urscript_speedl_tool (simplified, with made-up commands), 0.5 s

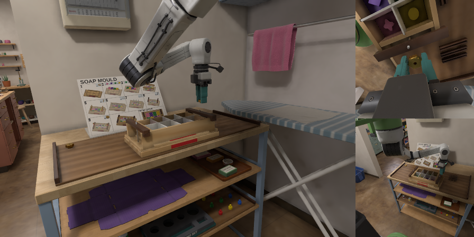R 100 168 926, -1 100 1, -36 -1 93, 30. Base. Camera 1162, -1 26 97, 100 5 0

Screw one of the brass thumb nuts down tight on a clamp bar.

speedl(in_tool([0.027, -0.016, -0.017, -0.01, 0.00, -0.16]), a=5)
rq_move(213)
set_base([0.000, 0.000, 0.000])
